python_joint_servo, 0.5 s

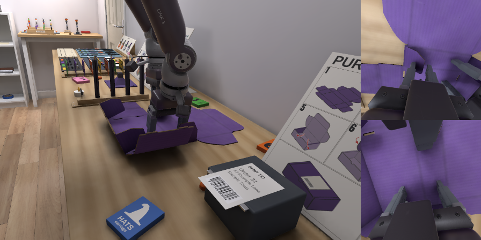R joints -12 61 20 70 30 30 -106, 512 -39 18, 0 25 -97, 100 1 0, 80. L joints -10 62 13 71 14 34 -1, 534 72 41, -1 -14 -99, 2 -99 14, 29. Torso joints 812. Base. Camera 267 -588 318, 42 81 -40, 90 -44 6
right.servo_j([-0.204, 1.064, 0.344, 1.227, 0.530, 0.515, -1.843])
right.gripper.move(0.080)
left.servo_j([-0.179, 1.087, 0.220, 1.236, 0.245, 0.594, -0.009])
left.gripper.move(0.029)
torso.move(0.812)
base.move(0.000, 0.000, 0.000)

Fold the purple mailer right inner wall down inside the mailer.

right.servo_j([-0.204, 1.085, 0.357, 1.211, 0.562, 0.492, -1.876])
left.servo_j([-0.128, 1.026, 0.219, 1.285, 0.108, 0.614, 0.056])
left.gripper.move(0.044)
torso.move(0.811)
